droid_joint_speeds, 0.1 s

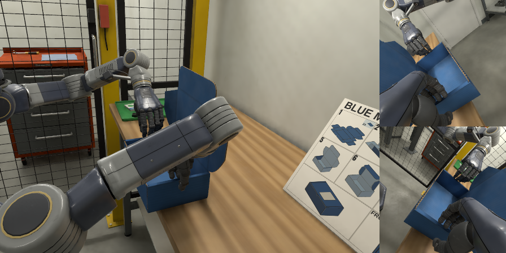R joints 25 94 -65 41 116 -101 -75, 576 -139 942, 0 7 -100, -19 98 7, 29, tips 15 25 124, 21 70 126, 4 67 125, -12 69 122, -27 72 109. L joints 42 89 -63 76 110 -86 -42, 521 139 943, 2 -7 -100, -20 98 -7, 29, tips 15 -25 124, 21 -68 125, 4 -69 125, -12 -70 122, -27 -72 109. Torso joints 404. Base. Camera 453 -671 1321, 24 88 -40, 97 -24 6

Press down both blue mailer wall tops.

[-0.06, 0.14, 0.08, -0.06, 0.02, -0.09, 0.10, 0.67, 0.000, 0.000, 0.000, 0.000, 0.000, 0.000, -0.002, 0.029, 0.001, 0.000, 0.000, 0.000, 0.000, 0.000, 0.000, -0.06, 0.12, 0.10, -0.07, 0.05, -0.08, 0.07, 0.68, 0.000, 0.000, 0.000, 0.003, -0.014, -0.002, -0.009, -0.013, 0.005, 0.000, 0.000, 0.000, 0.000, 0.000, 0.000, 0.002, 0.000, 0.000, 0.00]
